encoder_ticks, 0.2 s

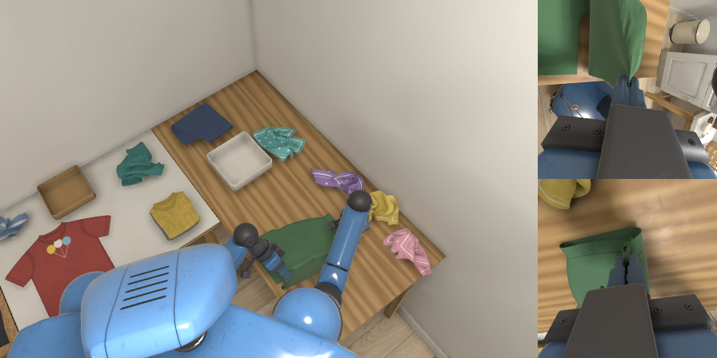R joints 18 24 85 0 -109 33, 548 -363 904, 0 0 -100, -78 -63 0, 8. L joints -38 11 109 34 -105 2, 354 -147 972, -19 -54 -82, -71 -50 49, 4. Torso joints 713. Base. Camera -145 -206 2378, 52 9 -85, 9 -99 -5
2249,2316,3019,2050,805,2427,8,1620,2174,3289,2437,851,2066,4,713,0,0,2048

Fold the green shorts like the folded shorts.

2251,2314,3025,2050,802,2425,5,1615,2172,3290,2436,854,2069,6,713,4,2,2047
